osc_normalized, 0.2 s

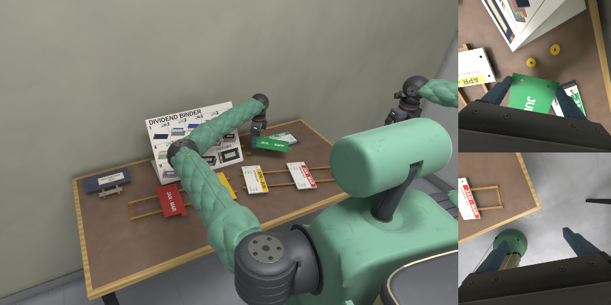R 549 -527 288, 0 0 -100, 0 -100 0, 110. L 908 -63 92, -1 0 -100, 86 -51 -1, 89. Base. Camera -267 434 996, 75 -23 -61, -28 -96 2

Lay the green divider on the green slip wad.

[0.000, 0.000, 0.000, 0.000, 0.000, 0.000, -1.00, 0.118, -0.226, -0.013, 0.001, -0.004, 0.534, -0.52, 0.000, 0.000, -0.001]
